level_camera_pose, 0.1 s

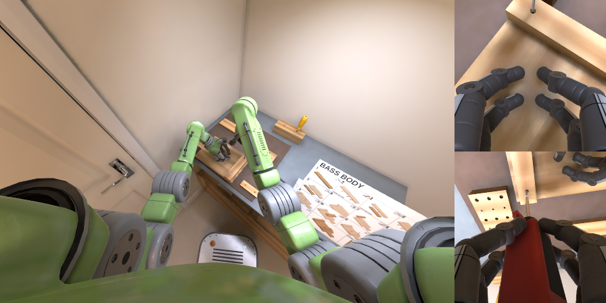R 95 591 447, 15 97 21, -71 -4 70, 11, tips 20 -11 144, 18 16 145, -18 25 146, -18 -22 145. L -7 743 461, 56 83 -5, -9 1 -100, 12, tips 18 14 146, 18 -14 146, -18 -15 146, -18 14 147. Base. Camera 796, 0 83 55, 100 0 0
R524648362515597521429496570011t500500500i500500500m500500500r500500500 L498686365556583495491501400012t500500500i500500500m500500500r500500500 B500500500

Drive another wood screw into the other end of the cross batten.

R524650362515596521429496570000t497524486i501460474m501456477r501544475 L498688365556582495491500400012m500497502r500497500
